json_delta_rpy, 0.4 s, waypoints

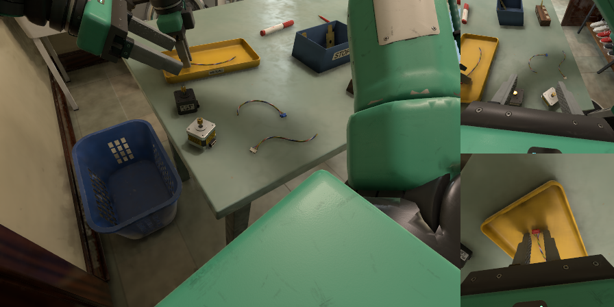R 632 -337 22, -10 -13 -99, 78 -62 0, 22. L 458 -213 150, -33 -75 -58, -92 40 0, 69. Camera 114 -51 344, 49 -41 -77, -64 -77 0

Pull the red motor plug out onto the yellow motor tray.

{"right": {"position": {"x": -0.1, "y": 0.1, "z": 3.6}, "rotation": {"roll": -0.1, "pitch": 0.0, "yaw": 0.9}, "grip": 0.23}, "left": {"position": {"x": 0.0, "y": 0.3, "z": -0.5}, "rotation": {"roll": 0.4, "pitch": -0.2, "yaw": -0.4}}}
